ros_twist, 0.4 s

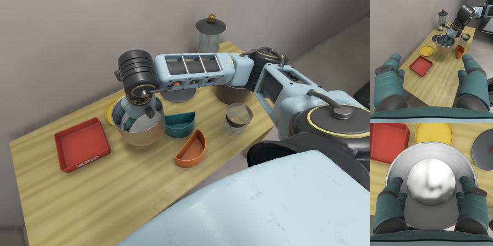R 437 -97 202, 34 6 -94, 15 -99 -1, 109, tips 18 -63 132, 19 62 132, -19 62 133, -19 -63 132. L 350 280 449, 45 -76 -47, -87 -49 -5, 112, tips 19 66 131, 19 -66 131, -19 -66 131, -19 66 131. Base. Head -35 58. Camera 110 -38 634, 43 -31 -85, -57 -82 0

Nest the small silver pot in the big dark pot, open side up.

right_twist: {linear: {x: 0.038, y: -0.233, z: 0.020}, angular: {x: 0.00, y: 0.00, z: -0.61}}
right_gripper: {position: 0.112}
right_thumb: {thumb_x: 0.002, thumb_y: -0.005, thumb_z: -0.004}
right_index: {index_x: 0.000, index_y: 0.007, index_z: -0.004}
right_middle: {middle_x: 0.000, middle_y: 0.008, middle_z: -0.006}
right_ring: {ring_x: 0.000, ring_y: -0.005, ring_z: -0.002}
left_twist: {linear: {x: 0.000, y: -0.001, z: 0.000}, angular: {x: 0.00, y: 0.00, z: 0.00}}
left_gripper: {position: 0.112}
left_thumb: {thumb_x: 0.000, thumb_y: 0.000, thumb_z: 0.000}
left_index: {index_x: 0.000, index_y: 0.000, index_z: 0.000}
left_middle: {middle_x: 0.000, middle_y: 0.000, middle_z: 0.000}
left_ring: {ring_x: 0.000, ring_y: 0.000, ring_z: 0.000}
cmd_vel: {linear: {x: 0.000, y: 0.000}, angular: {z: 0.000}}
head: {pan: 0.00, tilt: 0.00}
